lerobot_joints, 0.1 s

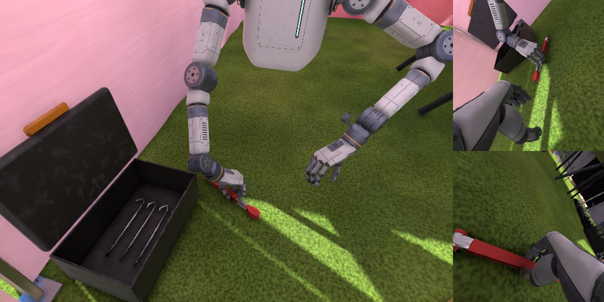R joints 34 10 -67 26 96 -63 -145, 329 -76 18, 12 14 -98, -71 70 1, 11, tips 15 32 124, 21 52 125, 4 65 124, -13 65 122, -28 58 109. L joints -2 68 -49 110 58 -17 -42, 298 208 158, 25 8 -97, -35 94 -1, 57, tips 15 -10 124, 21 -83 125, 4 -83 126, -12 -83 122, -28 -85 109. Torso joints 19. Camera 905 53 760, -72 -19 -67, -26 96 1
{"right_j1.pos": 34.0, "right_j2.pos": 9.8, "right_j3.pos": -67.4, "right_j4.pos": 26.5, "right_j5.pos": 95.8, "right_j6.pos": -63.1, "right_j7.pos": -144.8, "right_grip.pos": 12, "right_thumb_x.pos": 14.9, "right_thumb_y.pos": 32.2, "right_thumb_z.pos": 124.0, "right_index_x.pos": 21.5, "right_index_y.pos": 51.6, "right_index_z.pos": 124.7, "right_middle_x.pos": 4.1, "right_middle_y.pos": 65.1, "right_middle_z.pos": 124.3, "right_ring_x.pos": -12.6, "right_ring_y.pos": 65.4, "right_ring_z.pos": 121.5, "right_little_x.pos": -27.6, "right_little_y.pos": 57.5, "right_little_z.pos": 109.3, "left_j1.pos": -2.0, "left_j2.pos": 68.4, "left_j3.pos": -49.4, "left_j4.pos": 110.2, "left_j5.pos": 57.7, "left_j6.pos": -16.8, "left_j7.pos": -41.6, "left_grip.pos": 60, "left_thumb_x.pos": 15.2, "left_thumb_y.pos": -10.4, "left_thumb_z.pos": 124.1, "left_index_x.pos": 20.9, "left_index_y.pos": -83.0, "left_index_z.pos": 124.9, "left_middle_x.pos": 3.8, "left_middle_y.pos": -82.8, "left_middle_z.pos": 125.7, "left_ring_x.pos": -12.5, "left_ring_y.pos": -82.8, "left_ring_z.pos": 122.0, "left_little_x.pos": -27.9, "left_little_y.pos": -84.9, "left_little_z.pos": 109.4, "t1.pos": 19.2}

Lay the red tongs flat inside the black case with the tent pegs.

{"right_j1.pos": 32.3, "right_j2.pos": 12.0, "right_j3.pos": -66.2, "right_j4.pos": 31.6, "right_j5.pos": 95.7, "right_j6.pos": -59.1, "right_j7.pos": -137.4, "right_grip.pos": 0, "right_thumb_x.pos": 15.9, "right_thumb_y.pos": 44.2, "right_thumb_z.pos": 120.5, "right_index_x.pos": 20.7, "right_index_y.pos": 45.0, "right_index_z.pos": 122.8, "right_middle_x.pos": 4.0, "right_middle_y.pos": 64.9, "right_middle_z.pos": 124.3, "right_ring_x.pos": -12.5, "right_ring_y.pos": 62.1, "right_ring_z.pos": 120.7, "right_little_x.pos": -27.6, "right_little_y.pos": 57.3, "right_little_z.pos": 109.4, "left_j1.pos": -2.0, "left_j2.pos": 68.4, "left_j3.pos": -49.4, "left_j4.pos": 110.2, "left_j5.pos": 57.6, "left_j6.pos": -16.8, "left_j7.pos": -41.5, "left_grip.pos": 60, "left_thumb_x.pos": 15.1, "left_thumb_y.pos": -10.7, "left_thumb_z.pos": 124.1, "left_index_x.pos": 21.0, "left_index_y.pos": -82.8, "left_index_z.pos": 124.9, "left_middle_x.pos": 3.8, "left_middle_y.pos": -82.9, "left_middle_z.pos": 125.8, "left_ring_x.pos": -12.5, "left_ring_y.pos": -83.0, "left_ring_z.pos": 122.0, "left_little_x.pos": -27.5, "left_little_y.pos": -84.6, "left_little_z.pos": 109.2, "t1.pos": 19.1}
